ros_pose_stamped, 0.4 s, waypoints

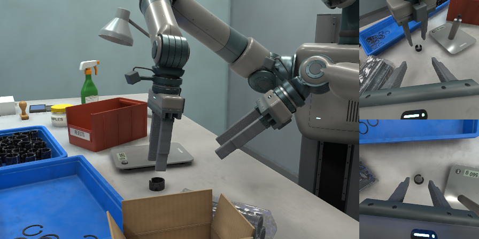R 557 -418 70, 9 -11 -99, -77 -64 0, 60. L 517 -270 114, 20 -74 -65, -97 -26 0, 80. Camera 1288 -74 379, -90 -35 -25, -36 93 0
right_pose: {position: {x: 0.5565, y: -0.4182, z: 0.0704}, orientation: {x: 0.904, y: -0.423, z: 0.062, w: 0.030}}
right_gripper: {position: 0.0601}
left_pose: {position: {x: 0.5174, y: -0.2699, z: 0.1141}, orientation: {x: 0.718, y: -0.554, z: 0.334, w: 0.256}}
left_gripper: {position: 0.0800}

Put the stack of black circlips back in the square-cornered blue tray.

right_pose: {position: {x: 0.5578, y: -0.4176, z: 0.0577}, orientation: {x: 0.903, y: -0.425, z: 0.062, w: 0.031}}
left_pose: {position: {x: 0.5173, y: -0.2693, z: 0.1143}, orientation: {x: 0.720, y: -0.551, z: 0.336, w: 0.256}}
